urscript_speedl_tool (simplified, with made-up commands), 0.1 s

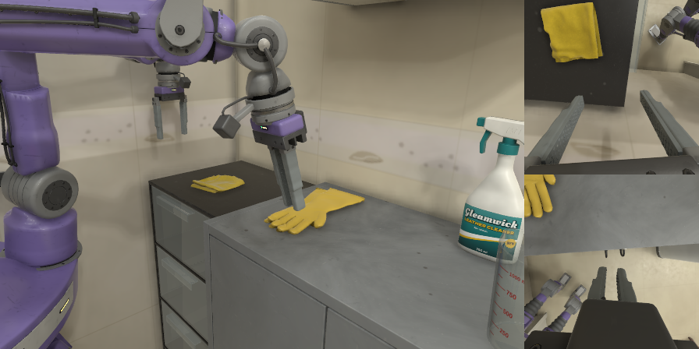R 51 217 551, 24 97 10, 53 -5 -85, 14. L -269 229 1126, 1 100 0, -62 1 -78, 80. Camera 1278, 0 30 95, 100 -1 0

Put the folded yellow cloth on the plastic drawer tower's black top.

right: speedl(in_tool([0.000, 0.000, 0.000, 0.00, 0.00, 0.00]), a=5)
right: rq_move(210)
left: speedl(in_tool([-0.020, 0.052, -0.035, 0.00, 0.00, 0.00]), a=5)
left: rq_move(0)
